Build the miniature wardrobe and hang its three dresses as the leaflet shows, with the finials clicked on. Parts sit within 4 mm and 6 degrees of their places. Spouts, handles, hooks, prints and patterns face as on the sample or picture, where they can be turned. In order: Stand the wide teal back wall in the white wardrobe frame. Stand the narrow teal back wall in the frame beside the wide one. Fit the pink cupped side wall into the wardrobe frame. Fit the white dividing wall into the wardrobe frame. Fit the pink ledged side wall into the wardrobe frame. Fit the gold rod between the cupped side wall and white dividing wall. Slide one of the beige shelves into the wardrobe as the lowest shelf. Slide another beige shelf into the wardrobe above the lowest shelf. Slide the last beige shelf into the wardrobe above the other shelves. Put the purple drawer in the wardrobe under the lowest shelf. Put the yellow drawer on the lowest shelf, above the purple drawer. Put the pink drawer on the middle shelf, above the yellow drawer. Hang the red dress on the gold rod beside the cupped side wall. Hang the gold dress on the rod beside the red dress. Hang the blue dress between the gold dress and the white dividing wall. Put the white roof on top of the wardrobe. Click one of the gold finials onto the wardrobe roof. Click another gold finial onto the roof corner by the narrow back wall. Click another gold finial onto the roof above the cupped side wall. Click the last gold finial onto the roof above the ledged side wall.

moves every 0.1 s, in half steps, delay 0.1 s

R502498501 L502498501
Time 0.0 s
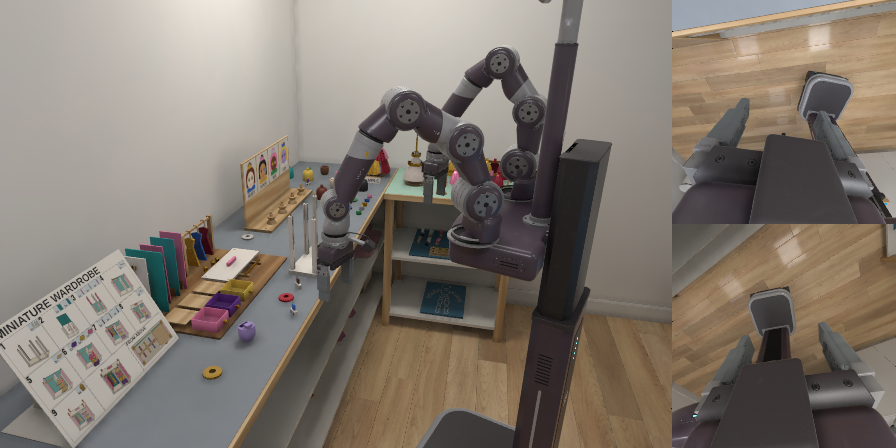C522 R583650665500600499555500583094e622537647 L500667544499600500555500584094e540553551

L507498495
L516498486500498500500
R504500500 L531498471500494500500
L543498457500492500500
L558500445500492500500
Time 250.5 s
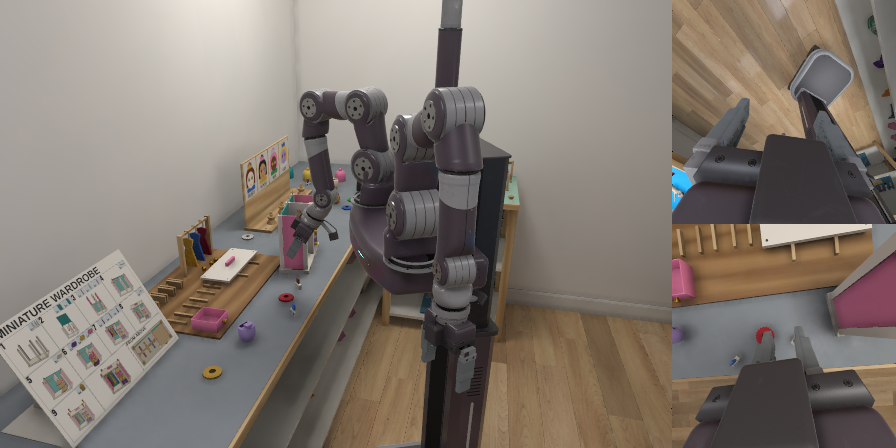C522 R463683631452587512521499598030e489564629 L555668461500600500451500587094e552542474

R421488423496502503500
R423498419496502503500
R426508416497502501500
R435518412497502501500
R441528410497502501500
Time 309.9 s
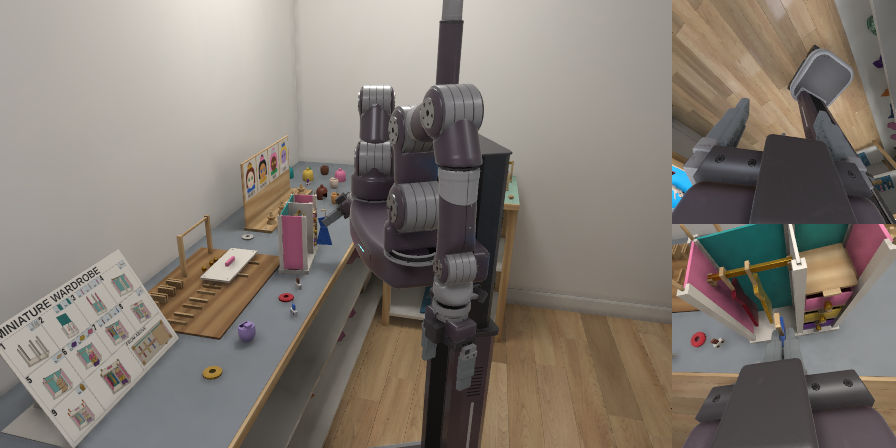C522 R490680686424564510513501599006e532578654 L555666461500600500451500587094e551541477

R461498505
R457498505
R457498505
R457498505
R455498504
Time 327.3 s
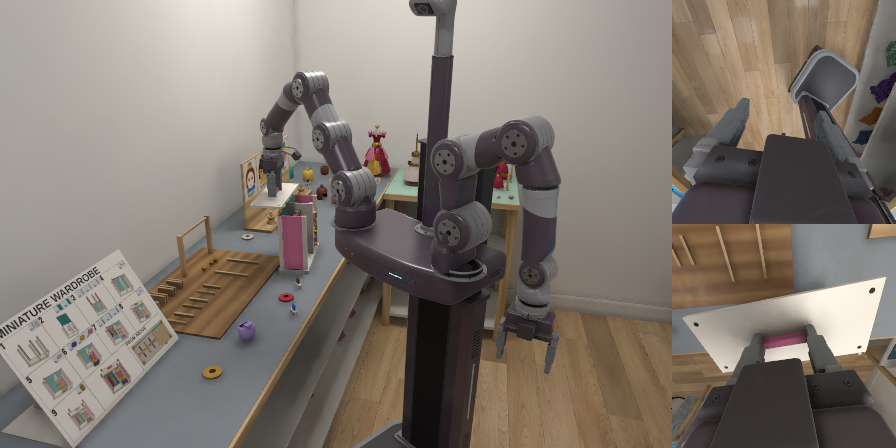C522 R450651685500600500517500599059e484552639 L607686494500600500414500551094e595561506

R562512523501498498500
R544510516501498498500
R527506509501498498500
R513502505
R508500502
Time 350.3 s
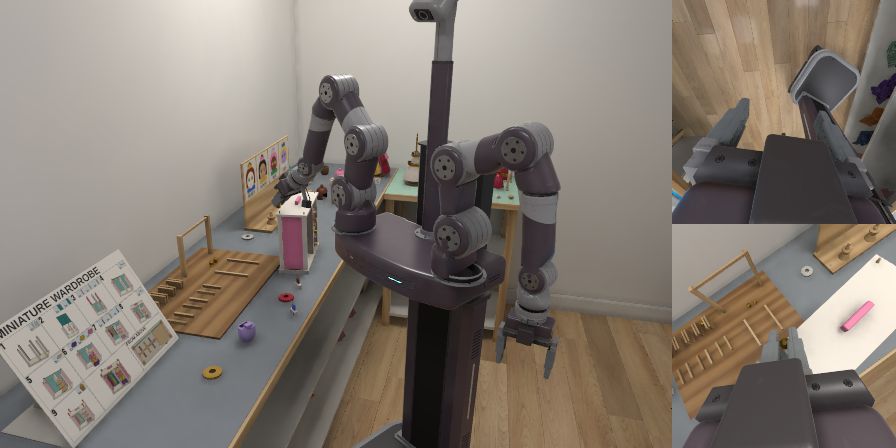C522 R451653667447571547568501574014e503552612 L607689494500600500414500551094e595564506

R502516501
R500516500
R500512500
R498508499
hold
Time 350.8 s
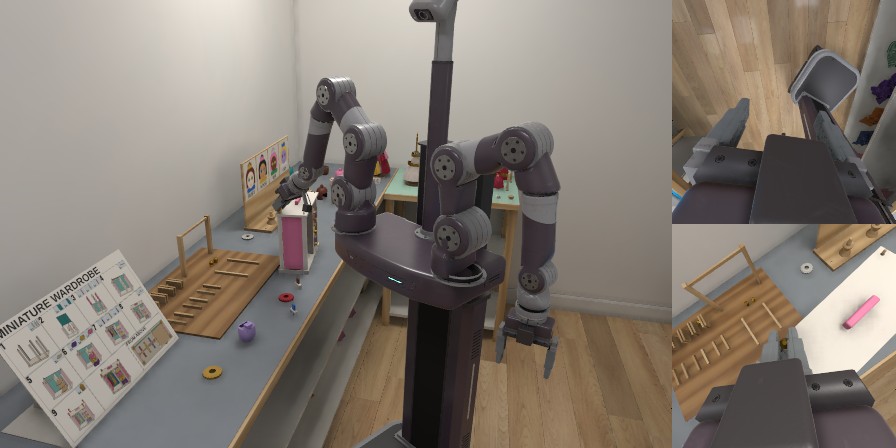C522 R451657668448571547568501574014e501554615 L607689494500600500414500551094e595564506

hold
hold
R498502499
R497508501
R497510501e487504516
R497514501e484500521 Le503500499
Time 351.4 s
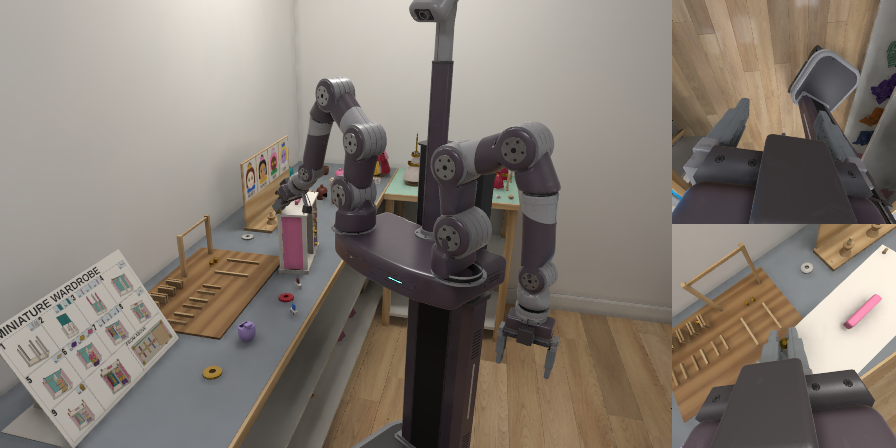C522 R451658668447570548568501574014e501554616 L607689494500600500414500551094e595564506

R496516503
hold
hold
R498512499
R498506499
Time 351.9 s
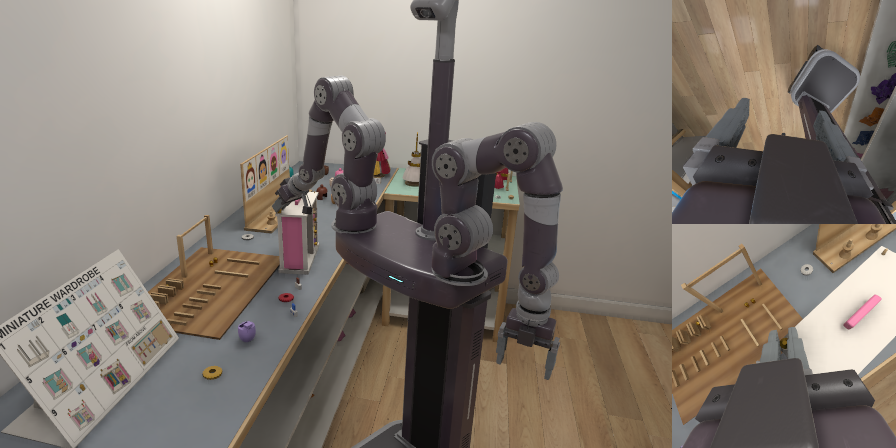C522 R451658668447569548568501574014e499554618 L608689493500600500414500551094e595564506

R499502497
R499498497
R499496497
hold
R501496498
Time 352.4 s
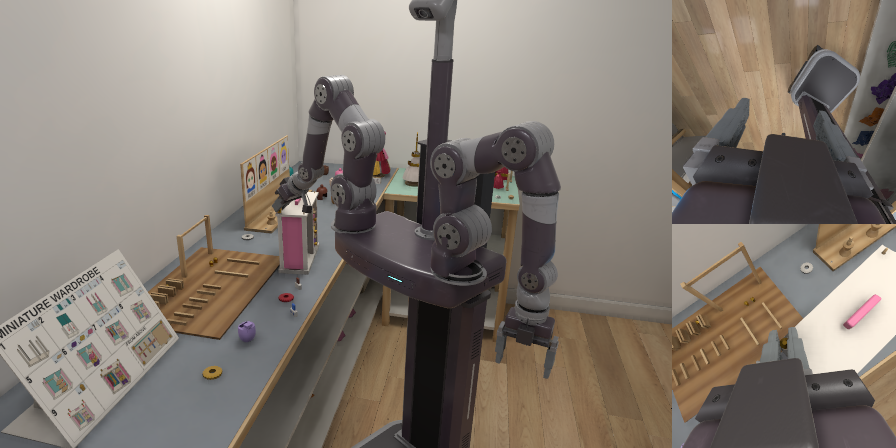C522 R451657668448571548568501574014e500553617 L607689494500600500414500551094e595564506

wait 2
R498500499
hold
R498502499
hold
R498502499e493500510
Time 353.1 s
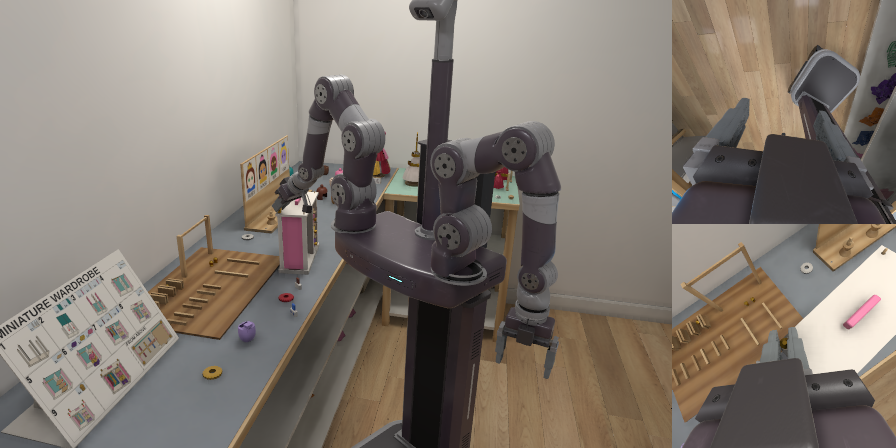C522 R451657668448571548568501574014e500553617 L607689494500600500414500551094e595564506

R498502499500500500511
hold
hold
hold
hold
R500492500
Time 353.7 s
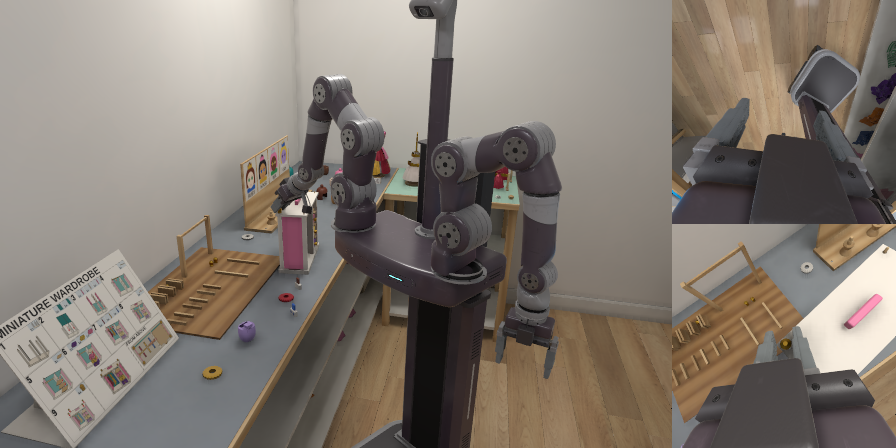C522 R451658668448571548568501574025e499553618 L607689494500600500414500551094e596564505

R501486498
R503488495
R506494492
R505498494
R503500495
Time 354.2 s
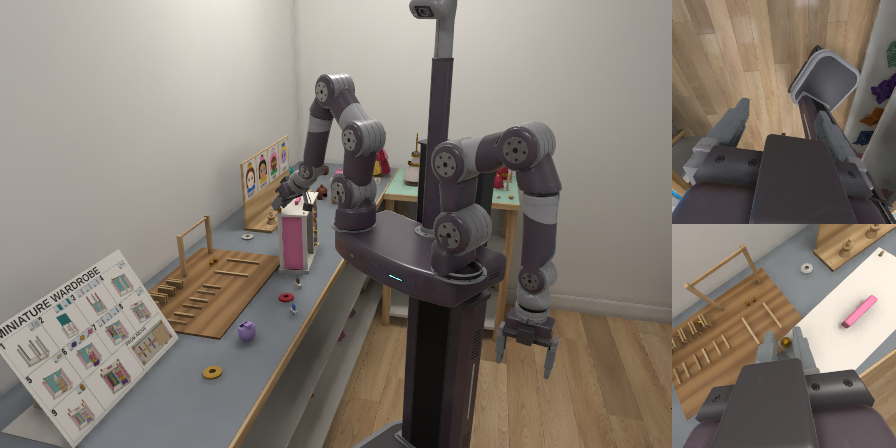C522 R452656667448571548568501574025e501552616 L607689494500600500414500551094e596564505

hold
hold
R500498500500500500475
hold
hold
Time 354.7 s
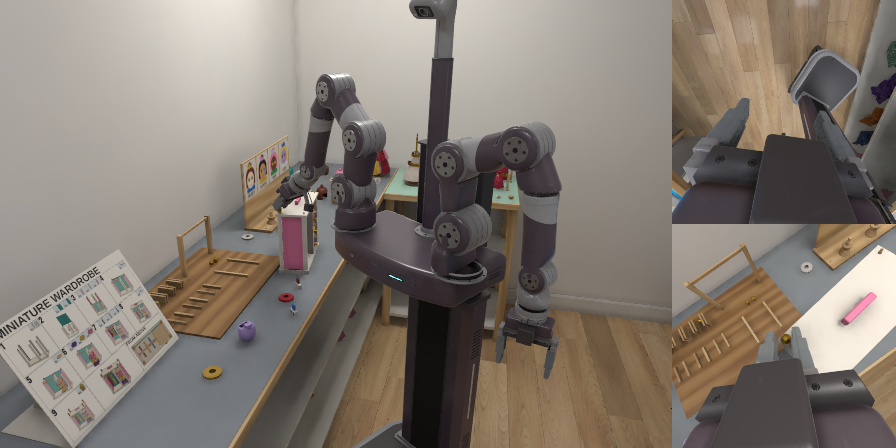C522 R452656666448571548568501574008e501551616 L607689494500600500414500551094e596564505

hold
R497502501
R496506500
R495512502
R495518502
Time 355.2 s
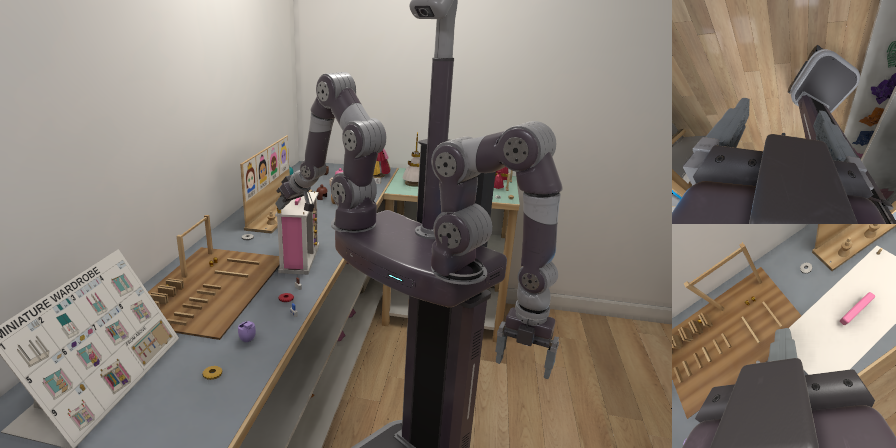C522 R453655666447570548568501574000e501551616 L607689494500600500414500551094e596564505

R495520504
R495520504
R495522504
hold
hold
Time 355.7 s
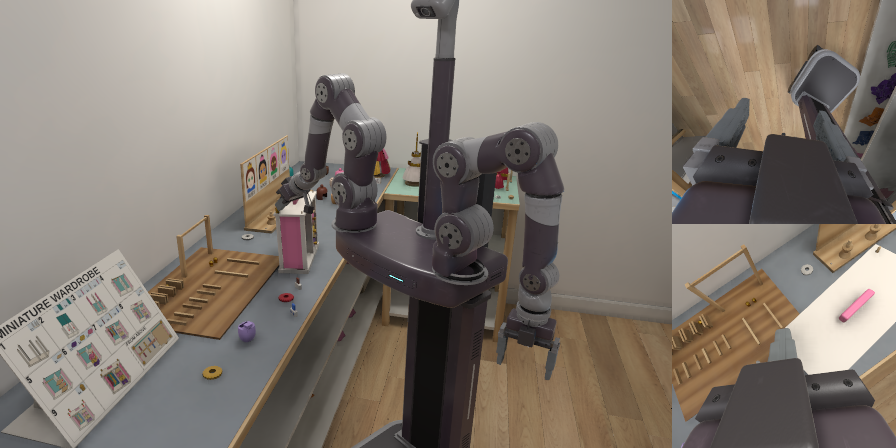C522 R452656666446569548568501574000e500553617 L608689493500600500414500551094e596564505

hold
hold
R499514502
R502506501
R500502500e497492505 Le499500502
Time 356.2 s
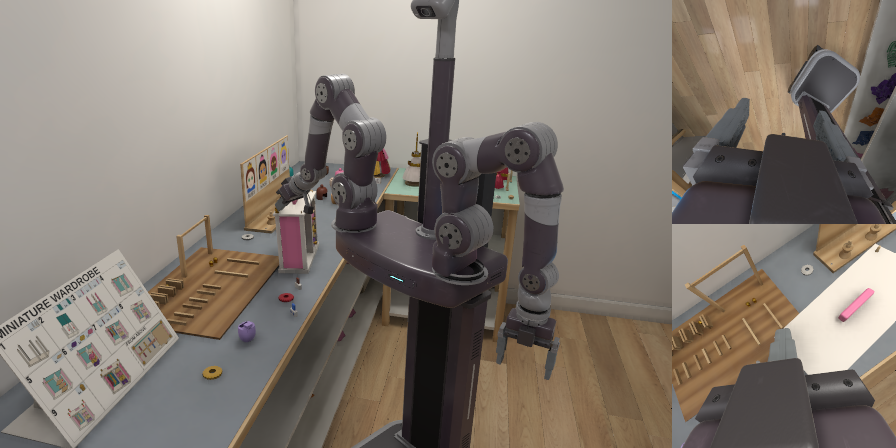C522 R452656666446569548568501574000e500553617 L607689493500600500414500551094e596564505

R497500501e494490508 Le498500504
R497498501
R500496500500500500525
hold
hold
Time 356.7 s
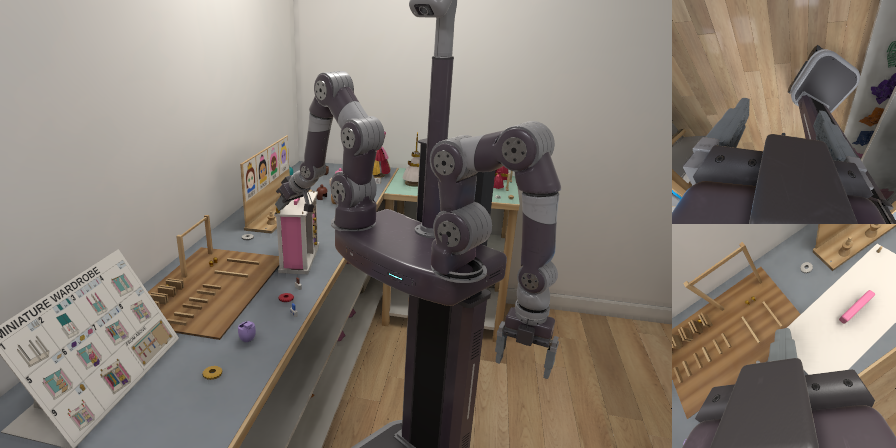C522 R453656666447570548568501574006e500551617 L607689494500600500414500551094e595564506

hold
R498500499
R495504502
R493508505
R492508507
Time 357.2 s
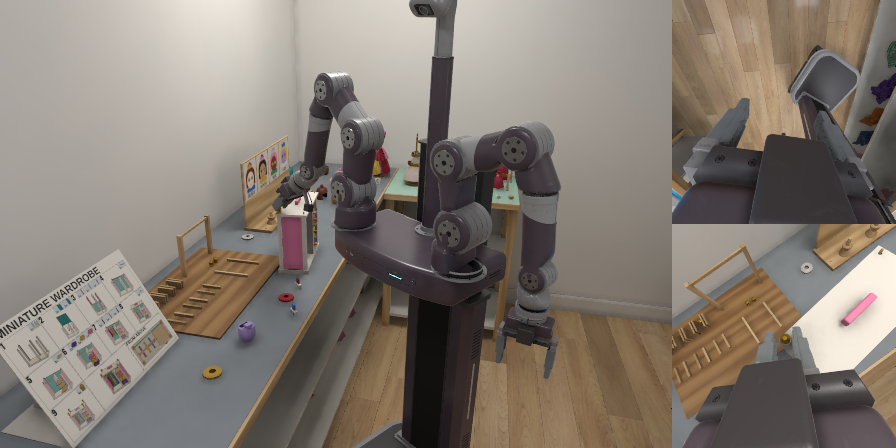C522 R452656667447570548568501574025e500551618 L607689494500600500414500551094e595564506

R493506505
R495504502
R497502501
hold
hold
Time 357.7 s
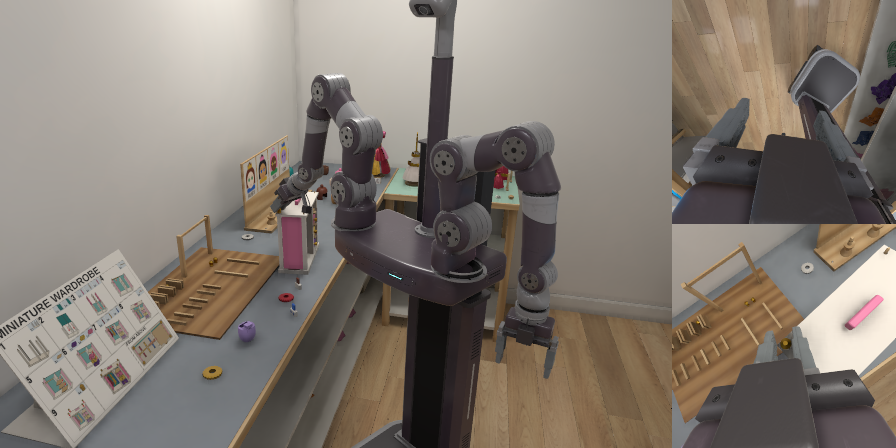C522 R451658668447570548568501574025e498552620 L607689494500600500414500551094e595564506

R498500499500500500475
hold
hold
hold
hold
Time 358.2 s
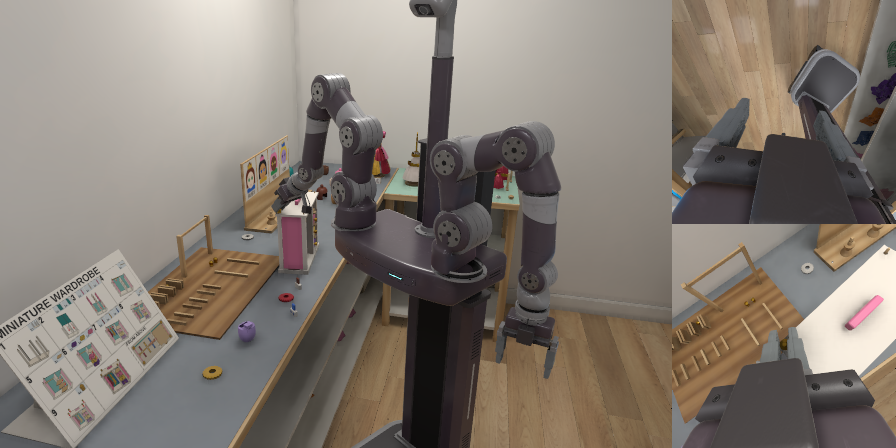C522 R451658668447570548568501574014e498552620 L607689494500600500414500551094e595564506

hold
R500498500
R500496500
Re495492506 Le499500502
R498496499
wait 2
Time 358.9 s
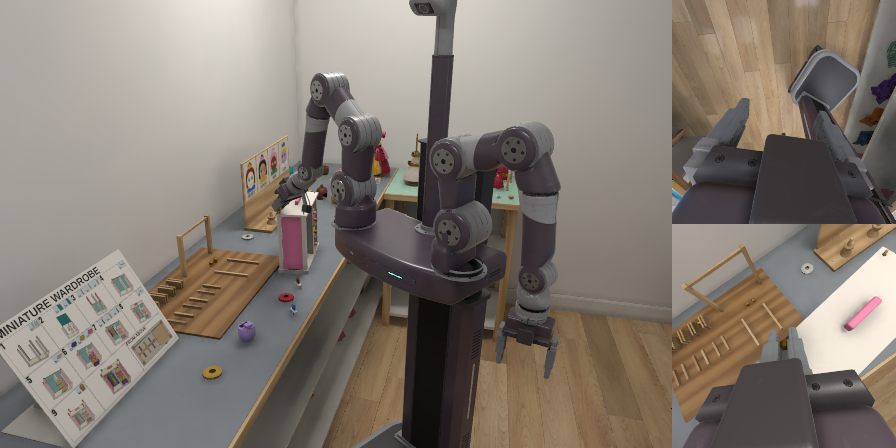C522 R451657668447571547568501574014e497551620 L607689494500600500414500551094e595564506

hold
R501500498
R501504498500500500511
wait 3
R501498498
R501490498
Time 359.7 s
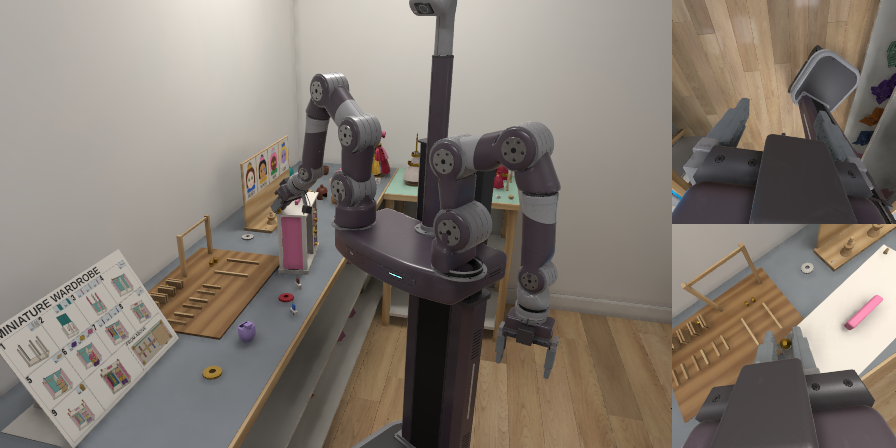C522 R451658668447570547568501574025e497552621 L607689494500600500414500551094e595564506

R502484496
R505488494
R506496492
R505498494
hold
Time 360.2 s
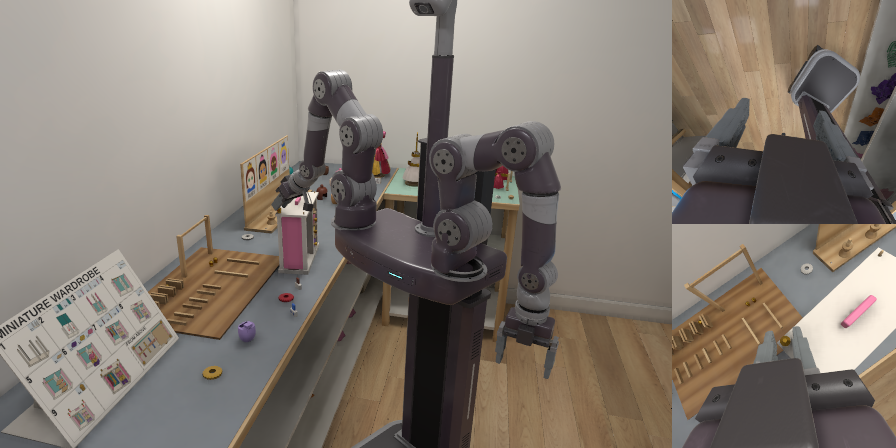C522 R452655667447570547568501574025e499550618 L607689494500600500414500551094e595564506

R501500498
R501500498501500498475
hold
hold
hold
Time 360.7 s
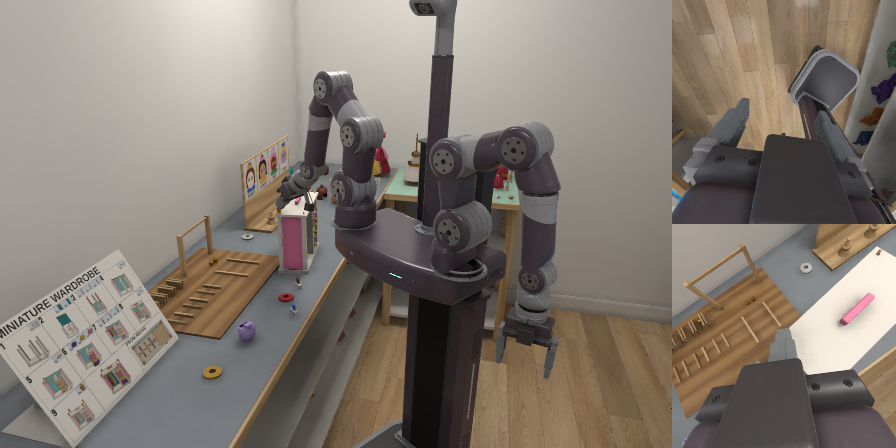C522 R453655666448571548568500574000e499550618 L607689494500600500414500551094e595564506

R498500499
R497506501
R497512501
R496518503498500499500
R494522503
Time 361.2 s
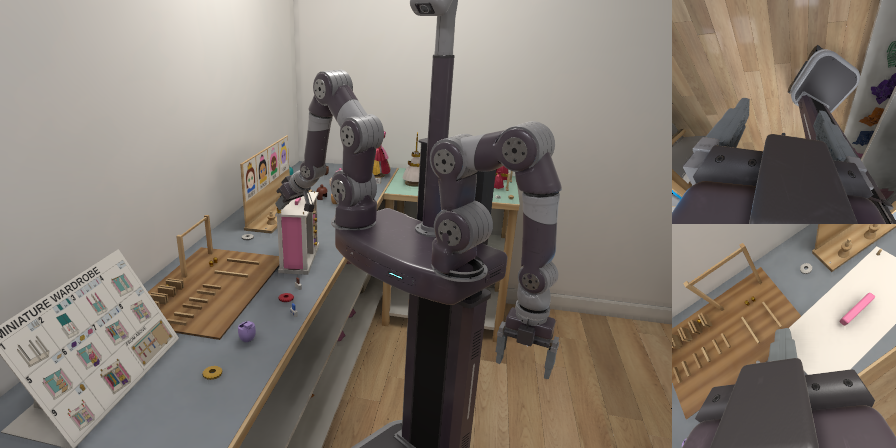C522 R453656666447570548568500574000e499550618 L607689494500600500414500551094e595564506

R494526503
R492524507
hold
hold
R498516504
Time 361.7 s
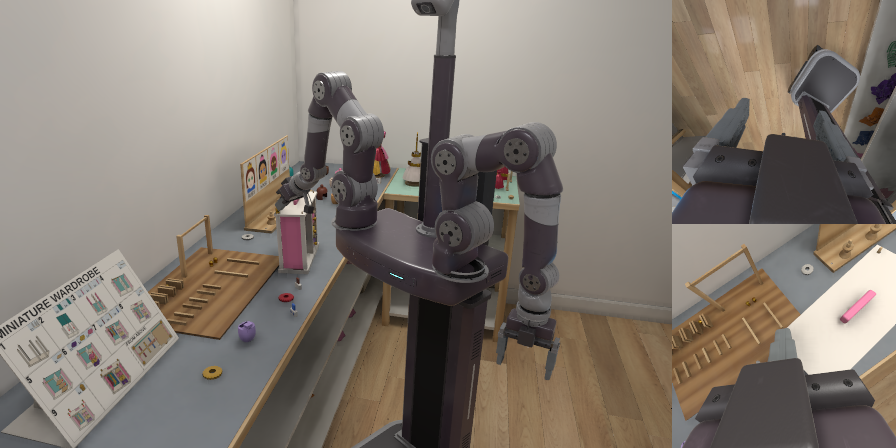C522 R452656666446569548567501574000e498551620 L608689493500600500414500551094e595564506

R499508502
R499502502e497492505 Le499500502
R499498502e495490506 Le498500504
R499496502
R500494500500500500525
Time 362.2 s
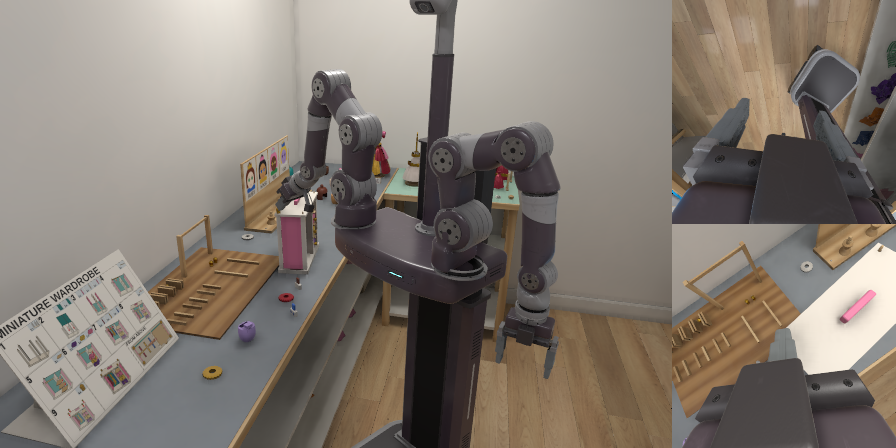C522 R453656666448571547568501574000e498550620 L607689494500600500414500551094e595564506

hold
R498498499
hold
R497500501
R496504503
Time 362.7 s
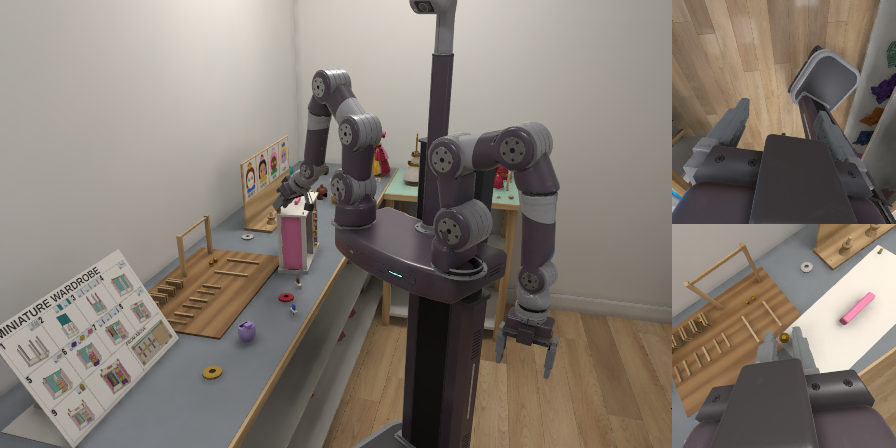C522 R453655666448571547568501574025e498549619 L607689494500600500414500551094e595564506

R493508505
R490508506
R494506503
R496504503
R496502503
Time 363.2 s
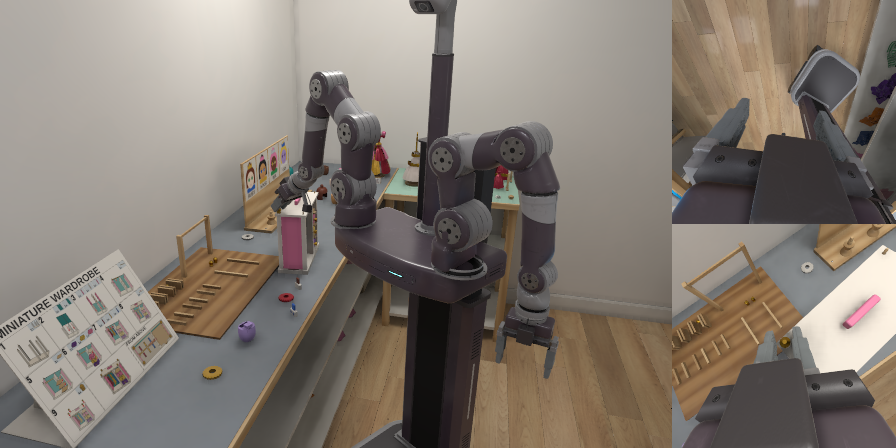C522 R451657668448571547567501574025e497551621 L607689494500600500414500551094e595564506

hold
hold
R501500498500500500475
hold
hold
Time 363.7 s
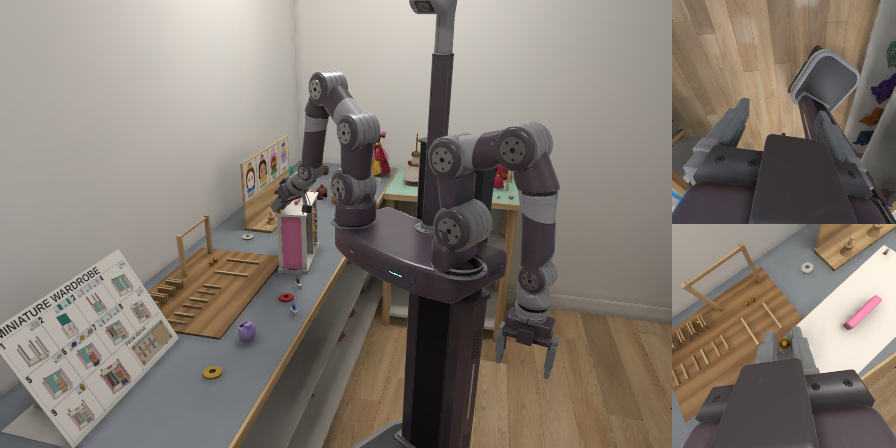C522 R451658668447571547568501574025e496551622 L607689494500600500414500551094e595564506

hold
R498500499
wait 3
R498498499
R498496499
hold
R500494500
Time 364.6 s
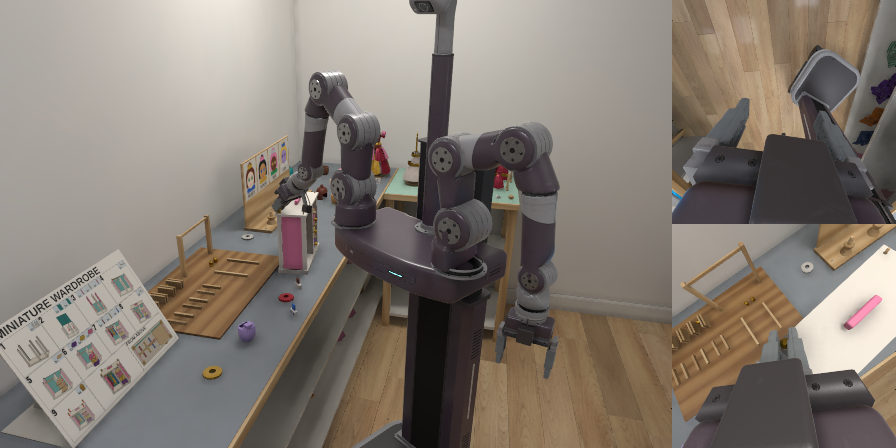C522 R451658668448571547568501574014e496551622 L607689494500600500414500551094e595564506

hold
hold
hold
R499498497
R499500497502500501514
hold
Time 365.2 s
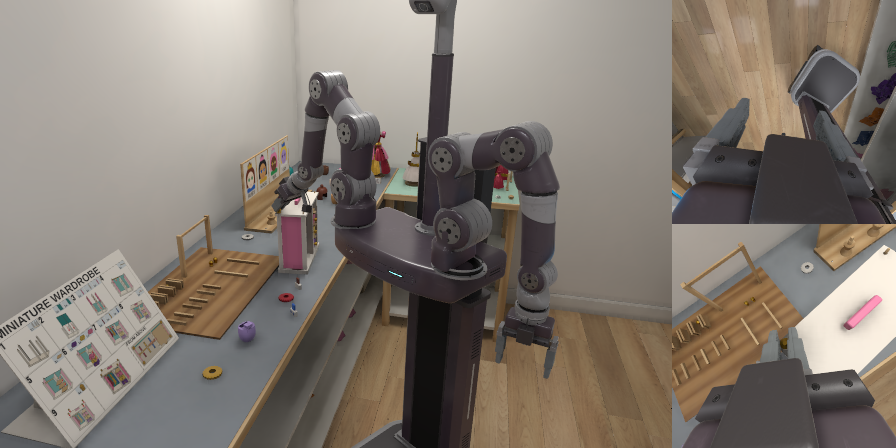C522 R451658668448571547568501574014e496551622 L607689494500600500414500551094e595564506

R501500498500500500500
hold
hold
hold
R498488499e515500481 Le490502511
R500474500
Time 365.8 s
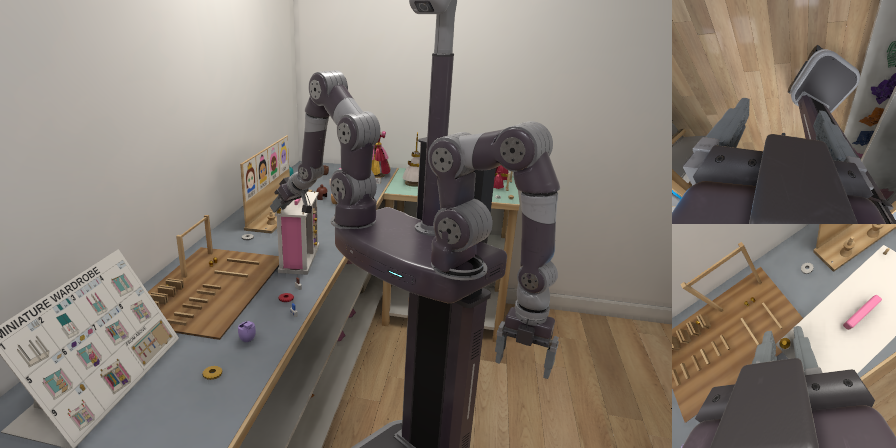C522 R451657668447571547568501574028e496551622 L607689494500600500414500551094e595564506

R501458498
R501446498
R499450497
R498456499
R499470502
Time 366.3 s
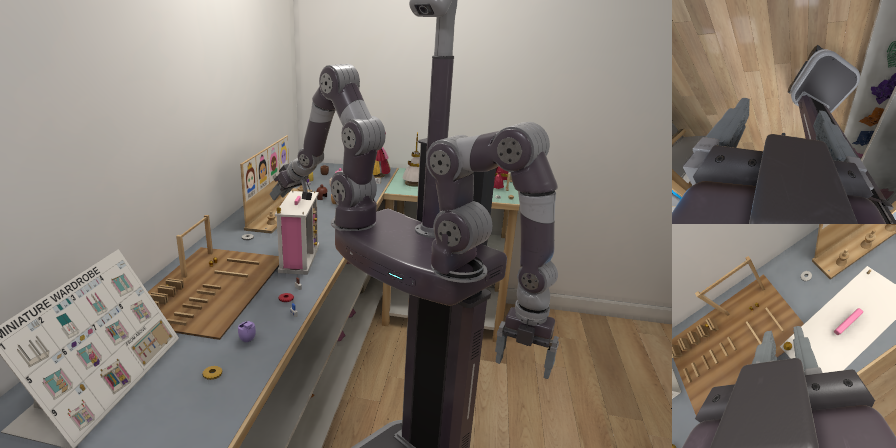C522 R451645668447571547568501574028e504546612 L607689494500600500414500551094e594565507

R499480502
R498488499
R498492499
hold
hold
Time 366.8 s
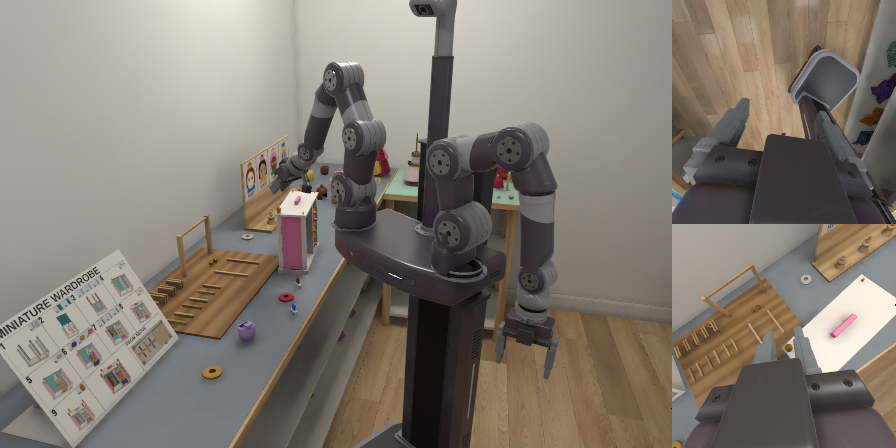C522 R451641668447571547567501574028e507543609 L607689494500600500414500551094e594565507

hold
R498504499 L500502500
R498514499e500514500 L500512500e500514500
R498522499e502524496 L498522499e499524502
R500518500e502522496 L498520499e497520501
hold
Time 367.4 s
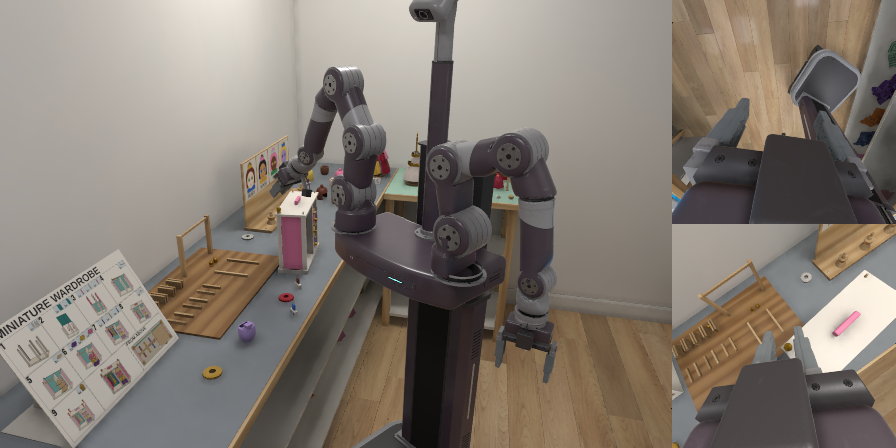C522 R451645668447571547567501574028e506546609 L607692494500600500414500551094e594567507

hold
R499500497
hold
hold
R487506502499500497500
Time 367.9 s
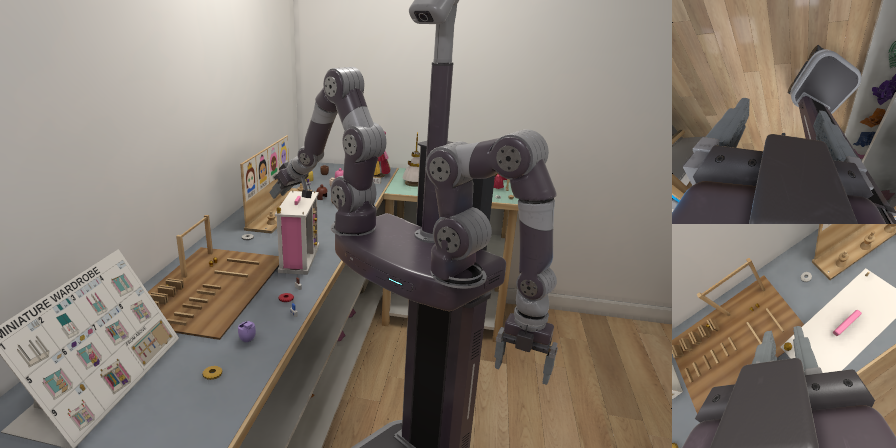C522 R451645668447571547567501574028e507547609 L607693494500600500414500551094e594568507

R473512504497500496500
R456520506495498493500
R441528510493496492495
R426538513490496488500
R417548516489494487500
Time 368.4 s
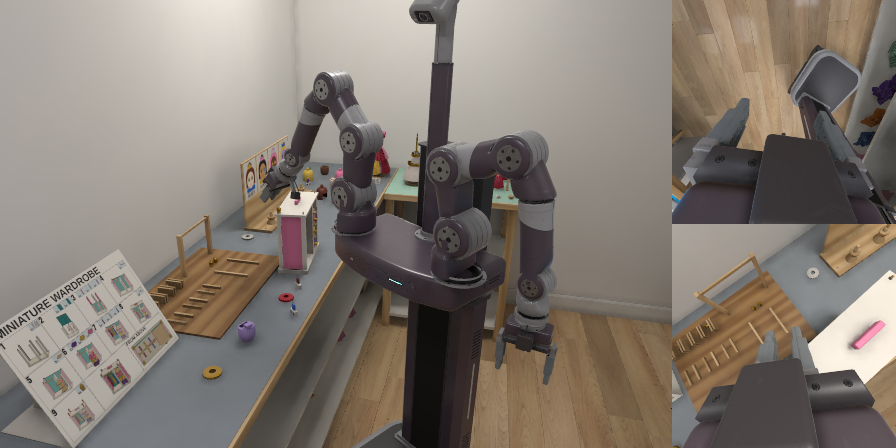C522 R440651670451576543566500575023e500550614 L607693494500600500414500551094e594568507

R417554516489492487500
R422556516490492486500
R440546512492492489500
R457536509495494493500
R466528509495494493500
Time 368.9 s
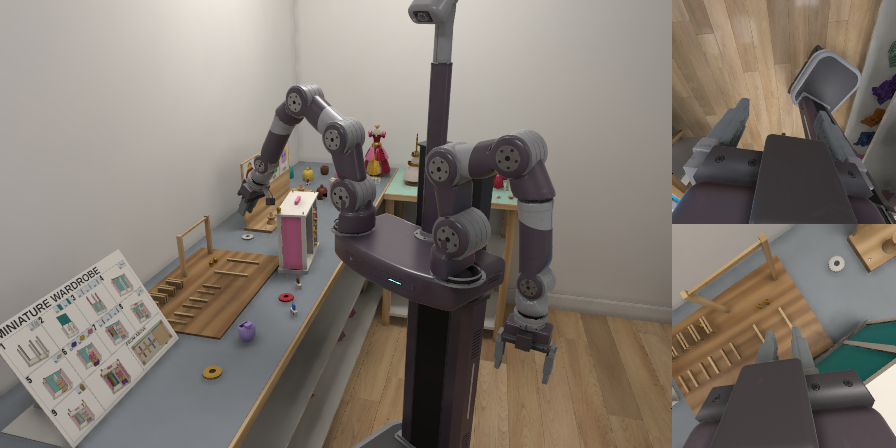C522 R420665674459585532561500579023e480560627 L607692494500600500414500551094e594568507

R472524506495496493500
R483516502
R496506500499498502500
Re486486510
Re486486509
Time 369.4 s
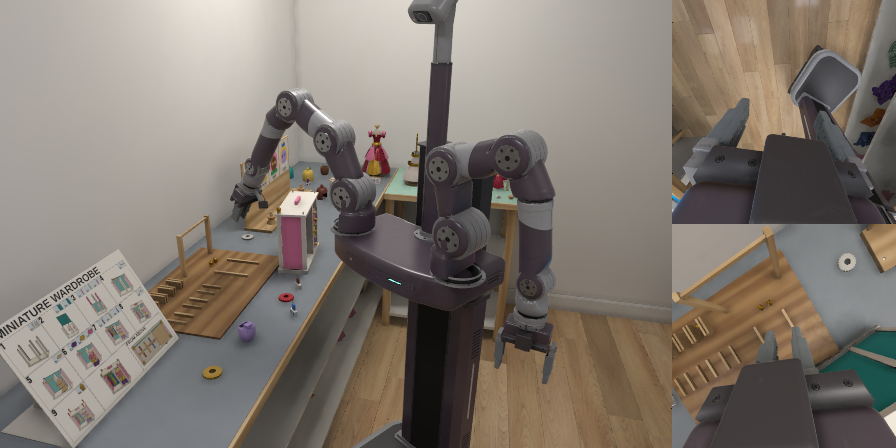C522 R415670675462588529560499580023e472564632 L607692494500600500414500551094e594568507

Re486486509
Re486486510
R499498497
Re480480517
Re480480517
